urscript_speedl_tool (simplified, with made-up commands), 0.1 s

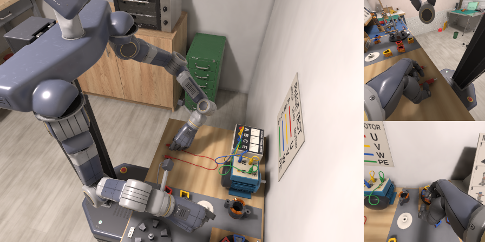R 71 733 303, 38 84 39, 83 -12 -54, 9, tips 17 30 106, 18 64 108, 6 44 74, -10 41 66, -21 39 60. L -31 900 673, -47 87 17, 35 0 94, 9, tips 18 -30 106, 18 -65 107, 7 -44 74, -10 -40 66, -21 -39 60. Base. Camera 1743, 1 74 67, 100 -1 0

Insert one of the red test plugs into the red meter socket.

right: speedl(in_tool([0.000, 0.000, 0.000, 0.00, 0.00, 0.00]), a=5)
right: rq_move(231)
right: set_thumb([0.000, 0.000, 0.000])
right: set_index([0.000, 0.000, 0.000])
right: set_middle([0.000, 0.000, 0.000])
right: set_ring([0.000, 0.000, 0.000])
right: set_little([0.000, 0.000, 0.000])
left: speedl(in_tool([-0.015, -0.002, 0.082, 0.00, 0.00, 0.00]), a=5)
left: rq_move(230)
left: set_thumb([0.000, 0.000, 0.000])
left: set_index([0.000, 0.000, 0.000])
left: set_middle([0.000, 0.000, 0.000])
left: set_ring([0.000, 0.000, 0.000])
left: set_little([0.000, 0.000, 0.000])
set_base([0.000, 0.000, 0.00])
